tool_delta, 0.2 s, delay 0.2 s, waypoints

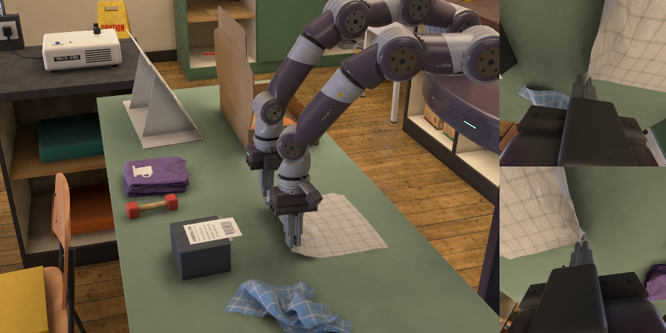R 33 764 1327, -3 100 0, -97 -3 -25, 2. L 88 765 1107, 1 99 -14, 97 3 24, 5. Base. Camera 815, 0 47 89, 100 1 0

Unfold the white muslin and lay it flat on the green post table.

R500526524498500500502 L503474523502500500498 B500500500
